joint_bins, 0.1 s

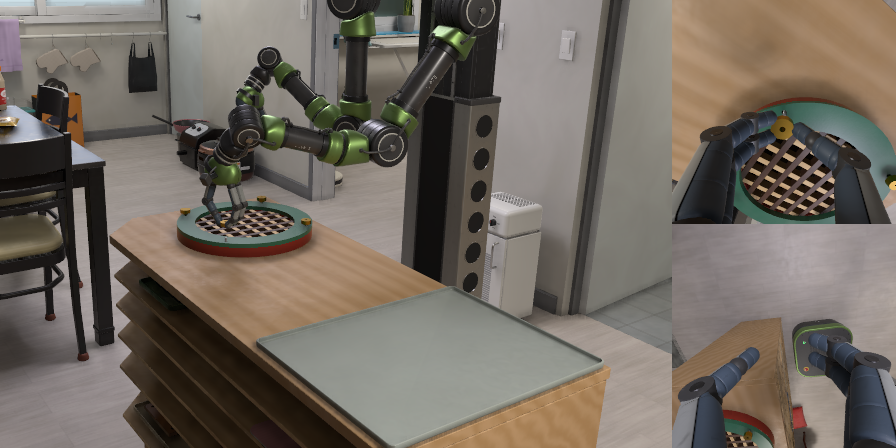R joints 67 -8 135 37 -103 132, 266 -482 980, 1 0 -100, -100 4 -1, 54, tips 0 -36 146, 12 35 146, -12 35 147. L joints -12 28 78 29 -82 130, 647 52 928, -2 4 -100, 43 -90 -5, 16, tips 0 17 145, 12 -16 146, -12 -15 146. Torso joints 665. Base. Camera 1510 1632 1527, -57 -76 -32, -81 59 3

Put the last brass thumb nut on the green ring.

128 128 128 128 128 128 109 128 128 128 128 128 128 128 128 128 128 128 126 128 130 127 1 128 128 128 128 128 128 128 128 128 128 128 128 128
